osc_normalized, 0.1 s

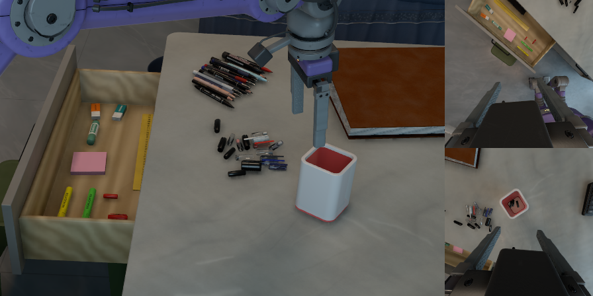R 637 -249 370, 15 0 -99, -46 -89 -6, 80. L 400 248 533, 0 0 -100, 0 -100 0, 80. Camera -150 -820 979, 59 57 -57, 72 -70 5

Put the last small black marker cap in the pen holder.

[-0.022, 0.002, 0.015, 0.000, 0.000, 0.000, -1.00, 0.000, 0.000, 0.000, 0.000, 0.000, 0.000, -1.00]
